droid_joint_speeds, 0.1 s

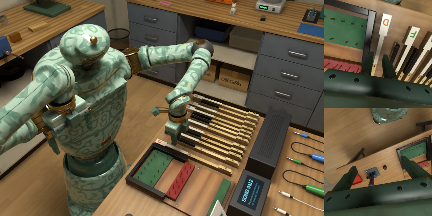R joints 142 54 -75 122 -104 147 -158, 345 -224 1106, 0 0 -100, 0 100 0, 110. L joints 124 36 -105 118 129 -95 118, 463 129 878, 0 -1 -100, -18 98 -1, 23. Torso joints 182. Base. Camera 903 -476 1707, -49 57 -66, 77 64 -1

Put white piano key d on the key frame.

[0.00, -0.01, 0.00, -0.01, 0.00, 0.00, 0.00, 0.00, -0.08, 0.01, -0.02, -0.01, -0.10, 0.04, -0.03, 0.79, 0.000, 0.000, 0.000, 0.00]
